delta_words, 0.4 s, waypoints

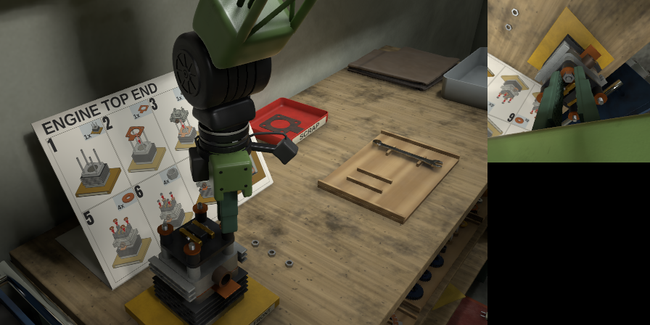R -28 444 529, 0 100 0, 22 0 -98, 17. Base. Camera 614, -1 54 84, 100 1 0

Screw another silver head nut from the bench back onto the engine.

R up 5 tipaway 0 open 11 B501500500
